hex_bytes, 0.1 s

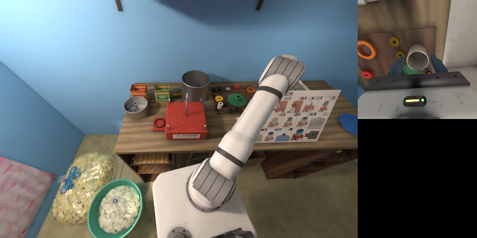R 538 626 629, 1 100 0, 2 0 -100, 72. Base. Camera 689, 0 80 60, 100 0 0

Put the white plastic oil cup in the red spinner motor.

80180480A800800800579800800800
